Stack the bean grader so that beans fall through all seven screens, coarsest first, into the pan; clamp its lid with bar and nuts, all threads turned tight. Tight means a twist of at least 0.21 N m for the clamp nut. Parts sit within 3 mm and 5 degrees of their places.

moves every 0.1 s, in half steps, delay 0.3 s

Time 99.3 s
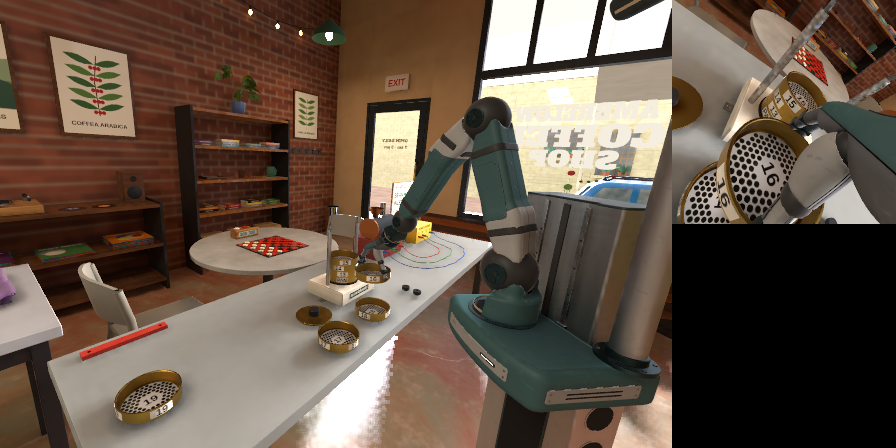C513 R535594500498600501447499585096t516476617i522612621m504611623e585474429

R451482594t496514505
R439490587502498501500
R430496579502496501500
R430502568502496501500
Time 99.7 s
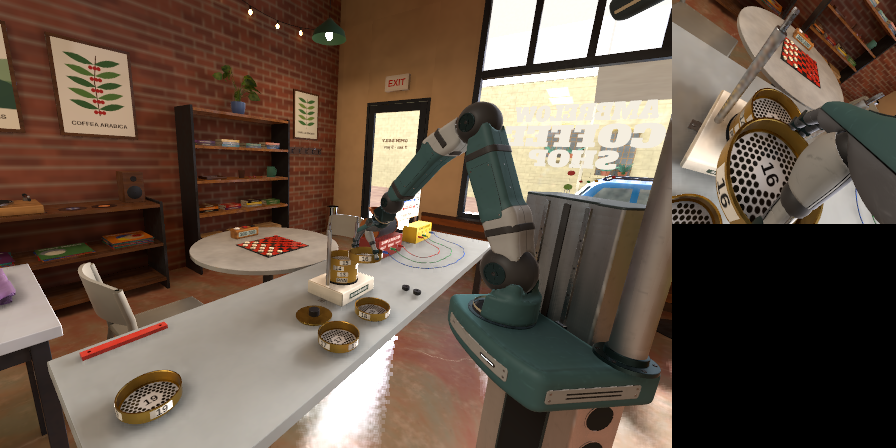C513 R527584521501600499449501586096t516475617i522612621m504610624e580479439

R439502552502496501500t497514504
R456502532
R478500513
hold
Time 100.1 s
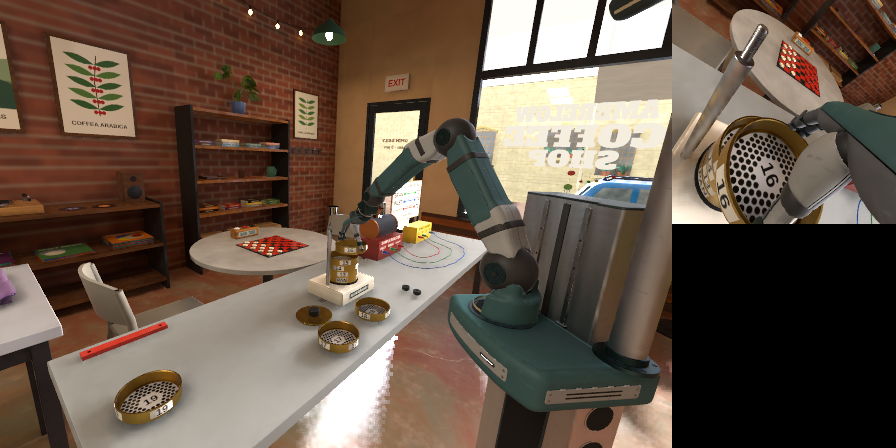C513 R514583537501600499447501585096t515475617i522611621m504610624e571487451

R500498500502500501500
Rt497513504i498473506m502480502
hold
hold
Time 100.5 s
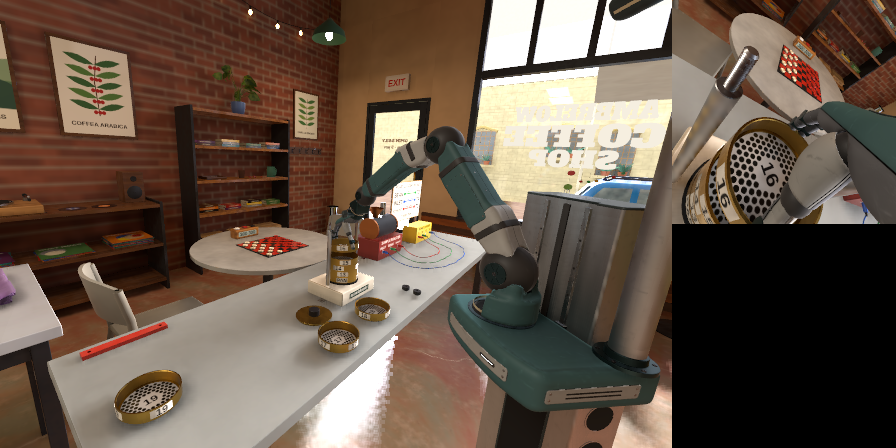C513 R510583539500600499446501584096t516476617i522612621m504610624e570488452

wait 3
R502508497502500501500
R505518496503500502500
R504522498500500500500
R500518500497500498500i498472506m501479502
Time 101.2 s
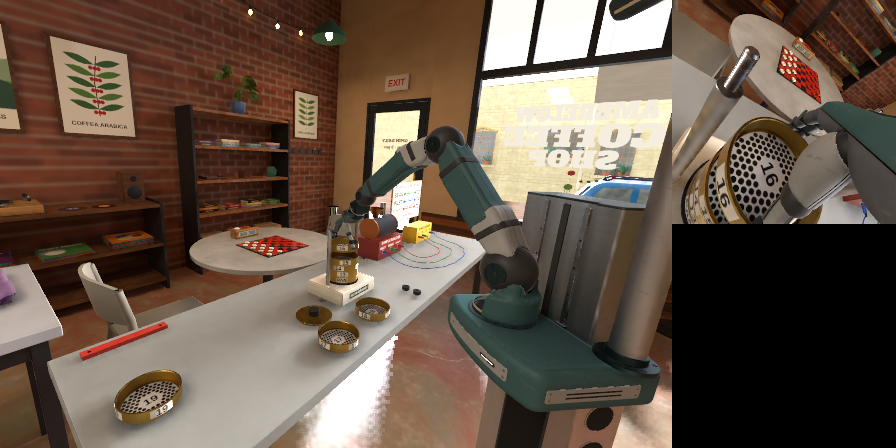C513 R510584539500600500446500584096t516476617i522612621m504610624e570488452

R499514502
R500512500
R500508500
R498506503
